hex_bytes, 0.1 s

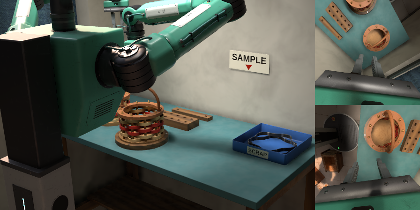R -93 414 1636, 0 100 -1, 39 0 92, 50. L -191 305 2012, 1 100 0, -100 1 2, 24. Base. Camera 746, -1 32 95, 100 4 0

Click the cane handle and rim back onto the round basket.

done
